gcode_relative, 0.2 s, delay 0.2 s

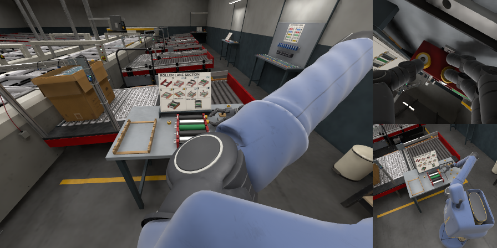R 124 -966 60, 86 -7 -50, -20 86 -47, 37, tips 0 -31 177, 15 29 178, -15 29 178. Base. Head -74 37. Camera 70 -94 653, 23 -77 -60, -96 -28 0

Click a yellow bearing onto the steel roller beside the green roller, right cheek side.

G91 G1 X0.3 Y0.0 Z0.0 A0.0 B0.0 C0.0 S37.3
